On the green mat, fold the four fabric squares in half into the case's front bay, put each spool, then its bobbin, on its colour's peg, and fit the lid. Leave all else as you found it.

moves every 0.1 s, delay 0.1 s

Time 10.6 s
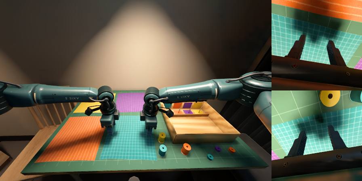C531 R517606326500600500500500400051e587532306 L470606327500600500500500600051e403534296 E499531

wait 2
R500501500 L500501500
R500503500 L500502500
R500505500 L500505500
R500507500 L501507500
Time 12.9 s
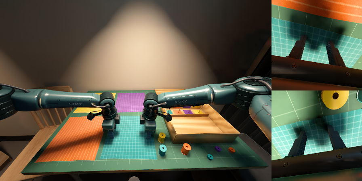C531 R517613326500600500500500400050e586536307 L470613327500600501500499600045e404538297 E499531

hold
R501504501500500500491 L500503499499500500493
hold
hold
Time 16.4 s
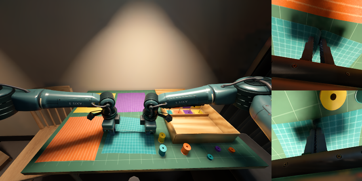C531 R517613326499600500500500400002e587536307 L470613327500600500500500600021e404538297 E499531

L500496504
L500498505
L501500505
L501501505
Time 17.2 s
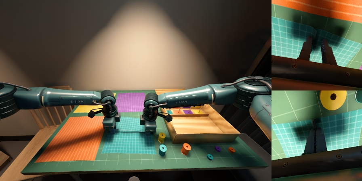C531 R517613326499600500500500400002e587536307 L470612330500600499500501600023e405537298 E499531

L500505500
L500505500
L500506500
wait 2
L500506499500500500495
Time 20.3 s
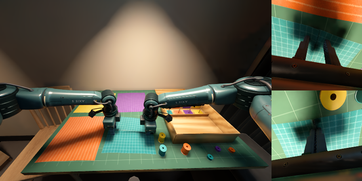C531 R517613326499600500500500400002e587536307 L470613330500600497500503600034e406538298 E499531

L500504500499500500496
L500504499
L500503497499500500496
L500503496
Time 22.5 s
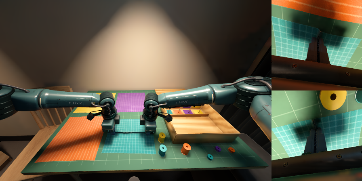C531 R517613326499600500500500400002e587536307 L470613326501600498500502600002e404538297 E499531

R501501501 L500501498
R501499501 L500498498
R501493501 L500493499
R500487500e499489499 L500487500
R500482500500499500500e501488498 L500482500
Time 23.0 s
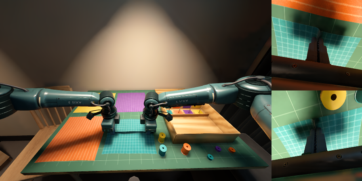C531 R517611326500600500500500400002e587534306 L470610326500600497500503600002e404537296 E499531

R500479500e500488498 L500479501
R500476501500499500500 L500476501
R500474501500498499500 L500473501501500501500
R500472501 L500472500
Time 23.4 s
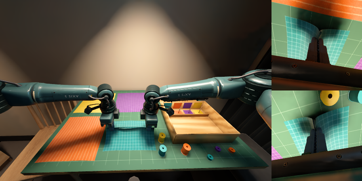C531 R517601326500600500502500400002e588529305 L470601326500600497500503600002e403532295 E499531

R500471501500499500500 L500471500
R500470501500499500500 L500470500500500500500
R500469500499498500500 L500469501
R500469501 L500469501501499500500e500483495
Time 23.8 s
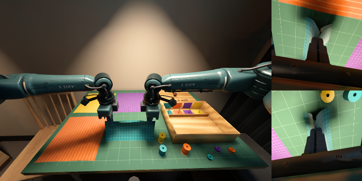C531 R517590326500600500504500400002e588525304 L470589326500600498500502600002e403528294 E499531

R500470501500499500500 L500470501
R500472501500499500500 L500471501
R500473501500498500500 L500473500
R500476501 L500476500501500500500
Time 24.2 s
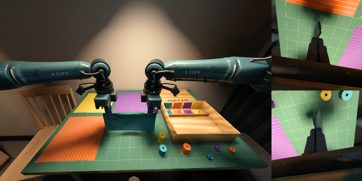C531 R517576326500600500506500400002e588518302 L470575326500600499499501600002e403521292 E499531

R500478500500499500500 L501478500
R500481500 L500481501
R500484500500499500500 L500485501
R500489501 L500490500
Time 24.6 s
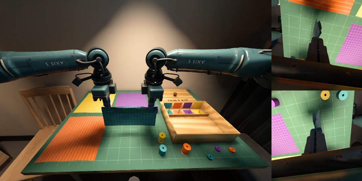C531 R517568326500600500507500400002e588515301 L470567326500600500499500600002e404517291 E499531

R500494501 L500493500
R500497500
hold
R500500500
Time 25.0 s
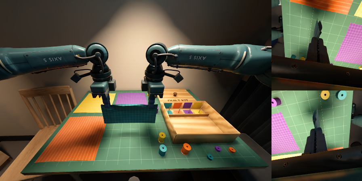C531 R517566327500600500508500400002e588514300 L471565326500600500499500600002e404517291 E499531

hold
hold
hold
hold
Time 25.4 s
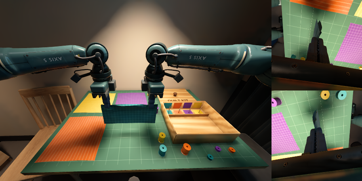C531 R517566327500600500508500400002e588514300 L471566326500600500499500600002e404517291 E499531

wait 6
B499499500
B499495500
B499487500
B499479500
B499475500
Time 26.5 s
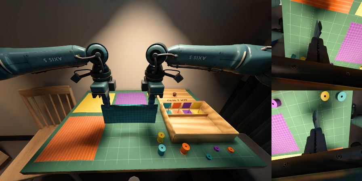C531 R517566327500600500508500400002e589514300 L471566326500600500499500600002e406517291 E499531

B499476500
B499482500
hold
hold
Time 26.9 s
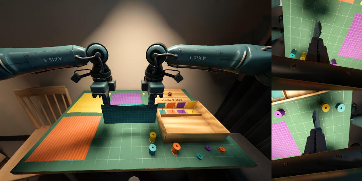C531 R517566327500600500508500400002e588514300 L470566326500600500499500600002e404517291 E499531

B500500500
B500498500
B500497500
B500496500
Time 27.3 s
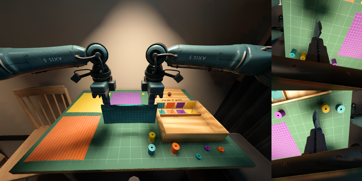C531 R517566327500600500508500400002e588514300 L470566326500600500499500600002e404517291 E499531

B500495500
B500493500
B499493500
B499492500
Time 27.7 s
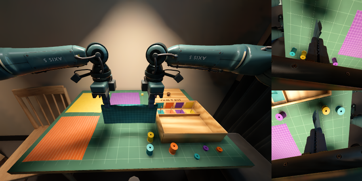C531 R517566327500600500508500400002e588514300 L471566326500600500499500600002e404517291 E499531

B499492500
B500491500
B500490500
B500490500
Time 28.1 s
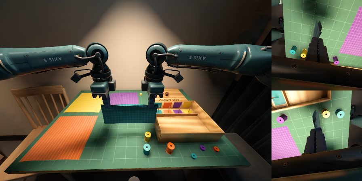C531 R517566327500600500508500400002e588514301 L471566326500600500499500600002e405517291 E499531

B499490500
B499489500
B499489500
B500489500
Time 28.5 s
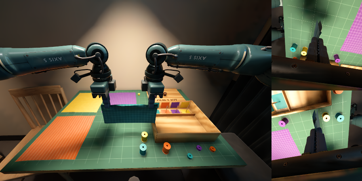C531 R517566327500600500508500400002e589514301 L471566326500600500499500600002e405517291 E499531

B500489500
B499488501
B499489501
B499489500
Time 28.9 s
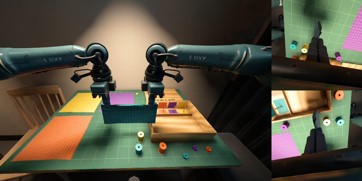C531 R517566327500600500508500400002e588514300 L470566326500600500499500600002e405517291 E499531

B500489500
B500489500
B500490500
B499491500
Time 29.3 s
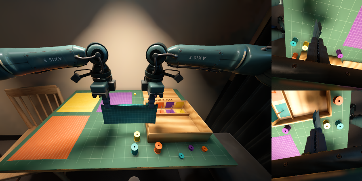C531 R517566327500600500508500400002e588514300 L470566326500600500499500600002e404517291 E499531

B499492500
B499492500
B500492500
B500493500
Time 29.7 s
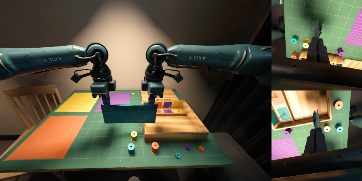C531 R517566327500600500508500400002e588514301 L471566326500600500499500600002e404517291 E499531

B500494500
B499495500
B500496500
B500497500
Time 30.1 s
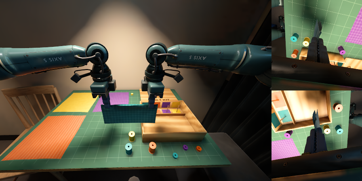C531 R517566327500600500508500400002e588514300 L470566326500600500499500600002e404517291 E499531

hold
B500499500
hold
hold
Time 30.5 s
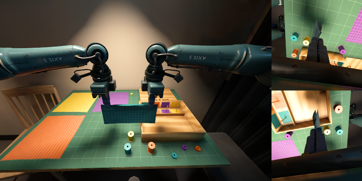C531 R517566327500600500508500400002e588514301 L471566326500600500499500600002e404517291 E499531

hold
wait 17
R503500500 L503500500
R506500499 L506500499
R512500499 L512500499500501500500
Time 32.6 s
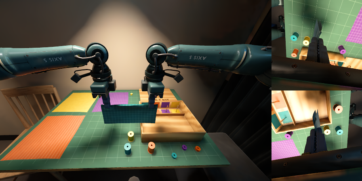C531 R518566327500600500508500400002e589515300 L471566326500600500499500600002e405516292 E499531

R517501498500499500500 L517501498
R523501498 L523501498500501500500
R527501497500499500500 L527501497500501500500
R531500497500498499500 L530501497500502500500
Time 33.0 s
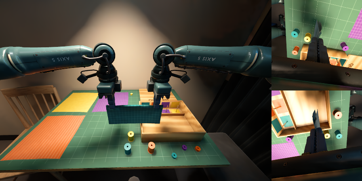C531 R525567326500600500509500400002e597516297 L479566325500600500500500600002e412515295 E499531

R533501497 L533501497
R535501497499498500500 L535501497500502500500
R536501496500498500500 L536501496
R537501496 L536501496501502499500
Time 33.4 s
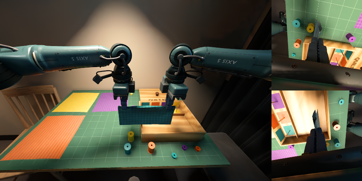C531 R537567325500600500511500401002e605518292 L491566324500600499503501600002e420515299 E499531

R537501496500499499500 L536501496501502499500
R536501496499498499500 L536501497
R534501496 L534501497500502500500
R532501497500499500500 L531501497
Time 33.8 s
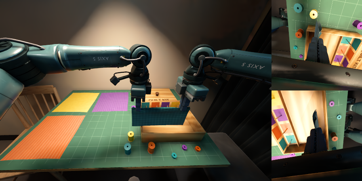C531 R554568323500600500514500401002e617523282 L508567323500600500505500600002e437514302 E499531

R529501497500499500500 L528501497500502500500
R525501498 L525501498
R520501498500499499500 L520500498500501500500
R514500499e506499490 L514500498
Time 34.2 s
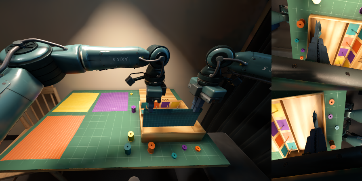C531 R564568323500600500515500401002e622526276 L518567322500600500508500600002e445514303 E499531

R509500499e504499493 L508500499
R504500500500499500500 L504500500
hold
R500500500
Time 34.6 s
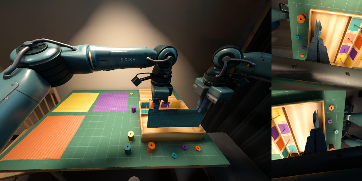C531 R569568322500600500516500401002e624526273 L522567321500600500508500600002e449514303 E499531

hold
hold
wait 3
R500504499 L499504499
R499508499 L499509499
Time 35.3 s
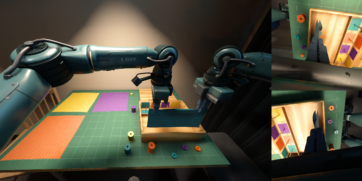C531 R569568322500600500516500401002e624526273 L522567321500600500508500600002e449514303 E499531

R499513498 L499514498
R499516497 L500517497
R500519496 L500520495
R500521496 L500522494
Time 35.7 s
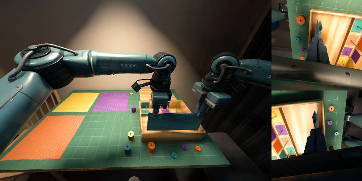C531 R568575321500600500516500401002e625528273 L522574320500600500508500600002e449517304 E499531

R500521496 L500522495
R500520497 L500520497
R500517499 L500517499
R500515501500501500500 L500514500
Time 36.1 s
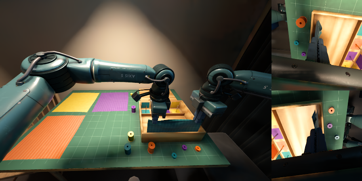C531 R568583320500600500516500401002e626531272 L522583319500600500508500600002e448521305 E499531

R500512503499501500500 L500512502499499500500
R500511504498501500500 L500511504
R499510506498502500500 L500510506498498500500
R500509508497502500500 L500509508497498500500
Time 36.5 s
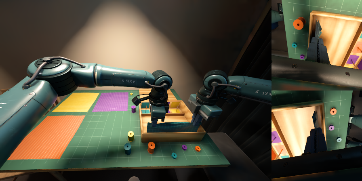C531 R568587321500600498514498401002e626533273 L522587320500600499507502600002e449523306 E499531

R500508510497502500500 L499508510496498500500
R500508511496502500500 L499508511496498500500
R500509512496503500500 L500509512496497500500
R500510512495503499500e490498514 L500511512495497500500
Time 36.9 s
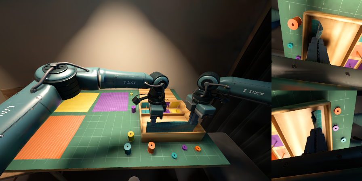C531 R568591326500600493511493401002e623533277 L522590324500600493503507600002e450527306 E499531

R500511513495503499500 L500512513495497500500
R499512514494502499500 L499512514495497500500
R500513514494502500500 L499512514494498500500
R500513514494502500500 L500512514494498500500
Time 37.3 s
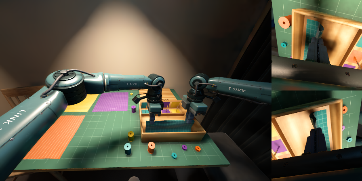C531 R568596331501599485507485401002e619533283 L522595330501599485499515599002e452532307 E499531

R500513514494502500500 L500513514494498500500
R499514514494501499500 L500514514494499500500
R499515514494501499500 L500515516494499500500
R500515515495501499500 L500516515495499500500
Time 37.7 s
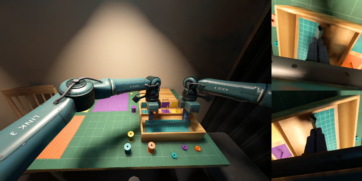C531 R568601337501597476505476403002e613536290 L521601336501597476497524597002e458538307 E499531

R500514514495501500500 L500515514495500500500
R500513512495500500500 L500513512496500500500
R500511510496500500500 L500511511496500501500
R500509509497500500500 L500508510
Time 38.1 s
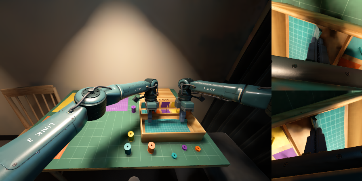C531 R567607343501595468504468405002e605540297 L521607342501595468497532595002e470547304 E499531

R500508507498500500500 L502505509499500500500e525513489
R500506506498500500500e491503506 L500505506499500499500e520515490
L498505501498500500500
hold
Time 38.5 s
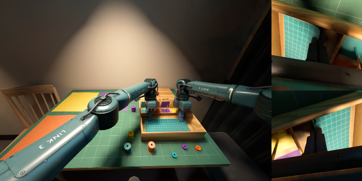C531 R567609346501594466504466406002e602542299 L521609344502594466497534594002e477551301 E499531

R500502499
hold
hold
hold
R500500501500500500520 L500500501500500500520
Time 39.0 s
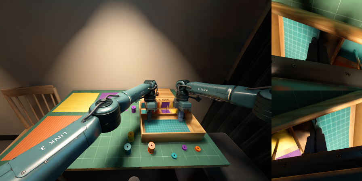C531 R567610346501594466504466406002e601541300 L521610344501594466497534594002e478552301 E499531

R500500502501500500500 L500500502501500500500
R500500503503500500500 L501500503503500500500
R500499505504500500500 L500499506504500500500
R500498506505500500500 L500498507505500500500
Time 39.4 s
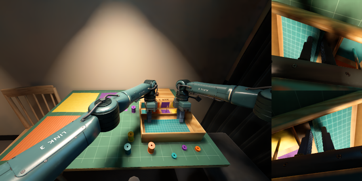C531 R567610346501595468504468405022e602541300 L521610345501595469497531595022e477552301 E499531

R500497506506500500500 L500498506506500500500
R500496506507500500500 L500496506507500500500
R499494506507500500500 L500494506507500500500
R500491505507500500500 L500491505507499500500
